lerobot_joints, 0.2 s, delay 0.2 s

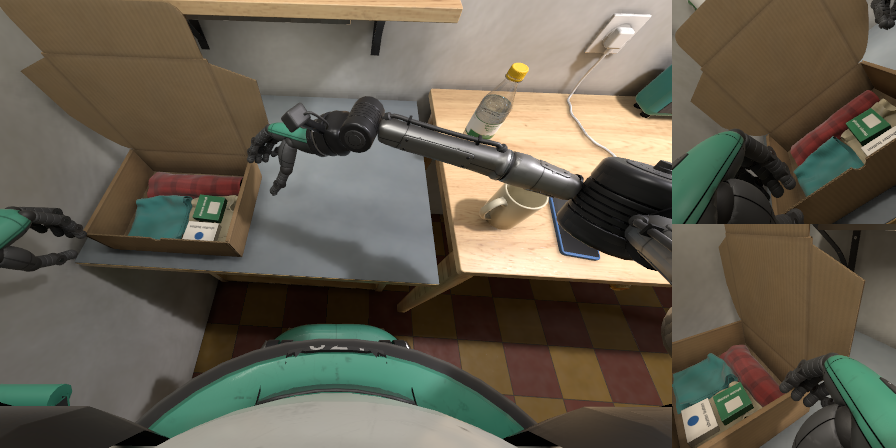R joints 65 28 -77 101 66 -36 46, 442 139 152, -31 56 -77, 83 55 7, 70, tips 15 4 125, 21 89 126, 4 90 125, -12 90 122, -27 92 108. L joints 82 139 -108 138 90 -10 -16, 291 438 157, 26 -1 -96, -96 7 -26, 19, tips 15 -30 124, 21 -64 125, 4 -64 125, -13 -64 122, -28 -66 109. Torso joints 234. Base. Head 0 55. Camera 128 0 545, 46 0 -89, 0 -100 0
{"right_j1.pos": 65.1, "right_j2.pos": 28.5, "right_j3.pos": -77.4, "right_j4.pos": 101.0, "right_j5.pos": 65.5, "right_j6.pos": -36.3, "right_j7.pos": 45.6, "right_grip.pos": 73, "right_thumb_x.pos": 15.0, "right_thumb_y.pos": 4.2, "right_thumb_z.pos": 124.8, "right_index_x.pos": 21.2, "right_index_y.pos": 89.3, "right_index_z.pos": 125.6, "right_middle_x.pos": 3.8, "right_middle_y.pos": 89.5, "right_middle_z.pos": 125.2, "right_ring_x.pos": -12.3, "right_ring_y.pos": 89.6, "right_ring_z.pos": 121.7, "right_little_x.pos": -27.5, "right_little_y.pos": 92.0, "right_little_z.pos": 108.2, "left_j1.pos": 81.7, "left_j2.pos": 138.7, "left_j3.pos": -108.1, "left_j4.pos": 137.7, "left_j5.pos": 90.0, "left_j6.pos": -9.8, "left_j7.pos": -15.9, "left_grip.pos": 19, "left_thumb_x.pos": 15.1, "left_thumb_y.pos": -30.1, "left_thumb_z.pos": 124.2, "left_index_x.pos": 20.8, "left_index_y.pos": -63.5, "left_index_z.pos": 125.4, "left_middle_x.pos": 4.2, "left_middle_y.pos": -63.8, "left_middle_z.pos": 125.4, "left_ring_x.pos": -12.6, "left_ring_y.pos": -63.8, "left_ring_z.pos": 121.8, "left_little_x.pos": -27.7, "left_little_y.pos": -65.8, "left_little_z.pos": 109.2, "t1.pos": 234.3, "forward.pos": 0.0, "left.pos": 0.0, "turn_left.pos": 0.0, "pan.pos": 0.1, "tilt.pos": 55.0}

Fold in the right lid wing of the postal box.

{"right_j1.pos": 56.9, "right_j2.pos": 34.4, "right_j3.pos": -72.5, "right_j4.pos": 104.7, "right_j5.pos": 60.2, "right_j6.pos": -29.3, "right_j7.pos": 57.1, "right_grip.pos": 73, "right_thumb_x.pos": 14.8, "right_thumb_y.pos": 4.0, "right_thumb_z.pos": 124.8, "right_index_x.pos": 21.2, "right_index_y.pos": 89.2, "right_index_z.pos": 125.5, "right_middle_x.pos": 3.8, "right_middle_y.pos": 88.9, "right_middle_z.pos": 125.2, "right_ring_x.pos": -12.3, "right_ring_y.pos": 89.5, "right_ring_z.pos": 121.7, "right_little_x.pos": -27.4, "right_little_y.pos": 92.0, "right_little_z.pos": 108.2, "left_j1.pos": 81.7, "left_j2.pos": 138.7, "left_j3.pos": -108.1, "left_j4.pos": 137.7, "left_j5.pos": 89.9, "left_j6.pos": -9.8, "left_j7.pos": -15.9, "left_grip.pos": 20, "left_thumb_x.pos": 15.1, "left_thumb_y.pos": -30.2, "left_thumb_z.pos": 124.2, "left_index_x.pos": 20.9, "left_index_y.pos": -63.7, "left_index_z.pos": 125.5, "left_middle_x.pos": 4.2, "left_middle_y.pos": -63.7, "left_middle_z.pos": 125.4, "left_ring_x.pos": -12.3, "left_ring_y.pos": -63.2, "left_ring_z.pos": 121.5, "left_little_x.pos": -27.5, "left_little_y.pos": -65.5, "left_little_z.pos": 109.0, "t1.pos": 234.3, "forward.pos": 0.0, "left.pos": 0.0, "turn_left.pos": 0.0, "pan.pos": 0.1, "tilt.pos": 54.9}
